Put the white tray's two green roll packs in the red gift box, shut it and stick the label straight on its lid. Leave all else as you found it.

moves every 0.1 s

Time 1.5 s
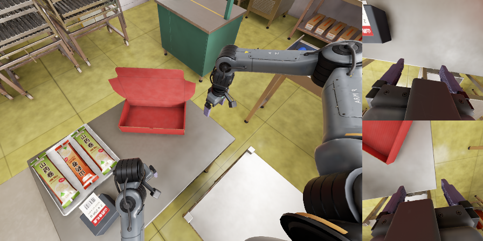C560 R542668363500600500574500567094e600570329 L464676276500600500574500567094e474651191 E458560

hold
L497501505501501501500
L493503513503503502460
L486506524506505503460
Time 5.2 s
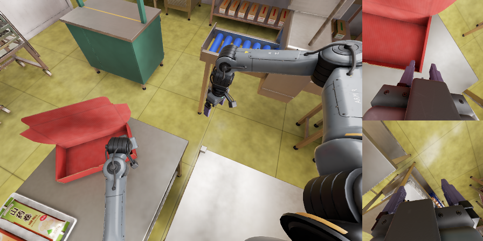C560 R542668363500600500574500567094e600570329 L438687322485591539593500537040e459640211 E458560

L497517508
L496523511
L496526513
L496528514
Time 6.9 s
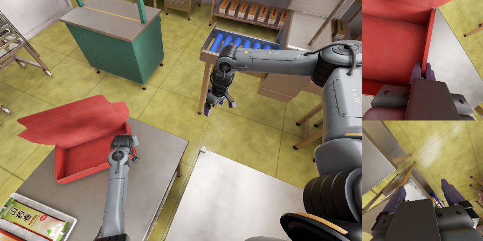C560 R542668363500600500574500567094e600570329 L435702332485591539593499537013e458631224 E458560

L523488490500493501500
L536496482500489501500
L543500479500487501500
L542500480500488501500
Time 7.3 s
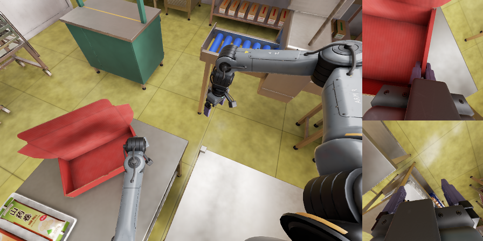C560 R542668363500600500574500567094e600570329 L449699325479591536586500551013e464638215 E458560

L531500486500491501500
L520501490500494501500
L509500495
hold
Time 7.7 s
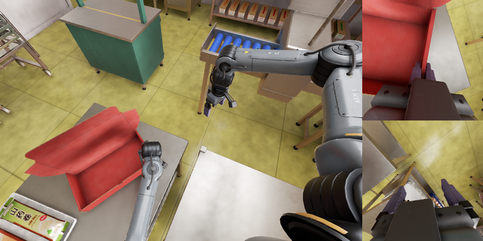C560 R542668363500600500574500567094e600570329 L460699320475591534580499560013e467641212 E458560

hold
hold
hold
L499505500
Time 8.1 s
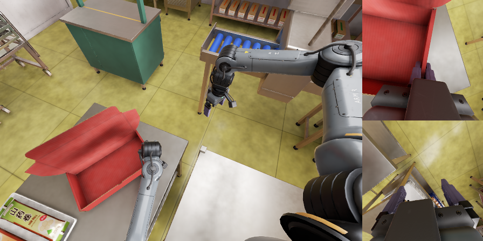C560 R542668363500600500574500567094e600570329 L459699320475591534580499559013e467641212 E458560

L499510500e497498502
L500513500e495498502
L499514500500500501522e497498503
L500514500e501499503
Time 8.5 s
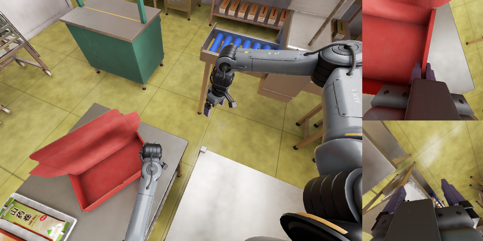C560 R542668363500600500574500567094e600570329 L459704320475591534580500560013e466641213 E458560

L500511500e502499503
L500506500e501499502
Le500500501
hold
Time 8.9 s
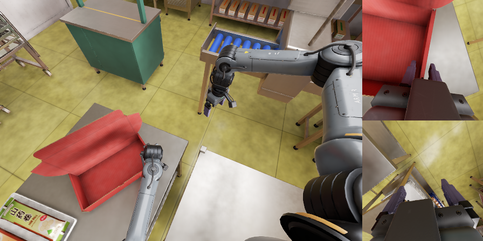C560 R542668363500600500574500567094e600570329 L459708320475590534580500559035e466640213 E458560

hold
hold
hold
L502491497
L505481493
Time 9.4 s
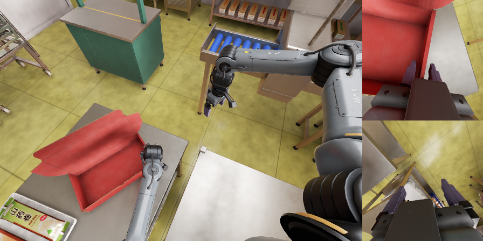C560 R542668363500600500574500567094e600570329 L459707320474590534580500559035e466641212 E458560

L508472489
L508466486500499500500
L495468482503498502500
L478475478506496505540
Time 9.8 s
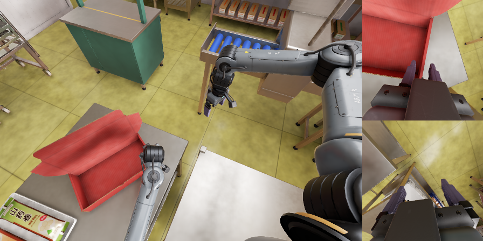C560 R542668363500600500574500567094e600570329 L462694315474590535580500560035e461644205 E458560

L462486475508494507540
L453494475510494508540
L449498475510494507540
L449498474510493506540
